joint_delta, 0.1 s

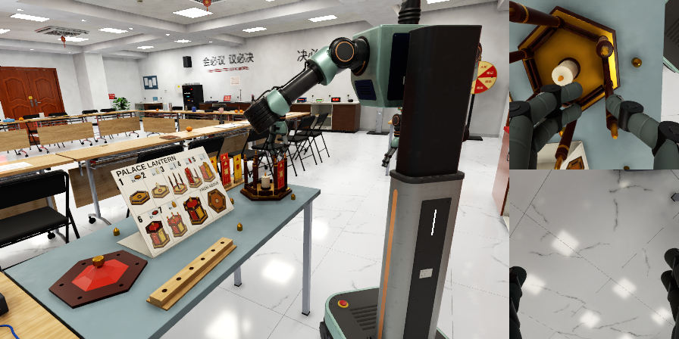R joints 7 14 94 15 -100 -89, 453 -320 829, 0 0 -100, 0 100 0, 126, tips 0 -75 146, 12 74 147, -12 74 147. L joints -12 56 127 52 -98 65, 356 374 960, 4 3 -100, -82 -58 -5, 22, tips 0 20 145, 12 -19 147, -12 -19 147. Torso joints 791. Base. Camera -882 697 1249, 95 -16 -28, -18 -98 -3

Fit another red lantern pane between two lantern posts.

R500500501500500500500 L520497481506494384501t500500500i500500500m500500500 B500500500
